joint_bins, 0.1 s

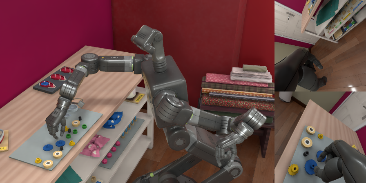R joints 102 12 -90 83 72 -59 35, 561 94 877, 0 0 -100, 74 68 0, 5, tips 15 32 123, 16 61 124, 6 43 73, -10 40 65, -21 39 59. L joints -51 -6 130 117 118 -110 -85, -121 465 921, 11 39 -91, -97 26 0, 12, tips 15 -27 124, 16 -65 126, 7 -44 74, -10 -40 66, -21 -39 59. Torso joints 183. Base. Camera 401 1533 1941, -13 -85 -51, -99 16 -1

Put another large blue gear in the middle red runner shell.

127 128 128 128 127 129 128 0 129 132 127 129 124 127 128 128 126 128 128 125 128 128 125 128 128 128 128 128 128 128 32 128 128 128 128 128 128 128 128 128 128 128 128 128 128 128 128 128 128 128
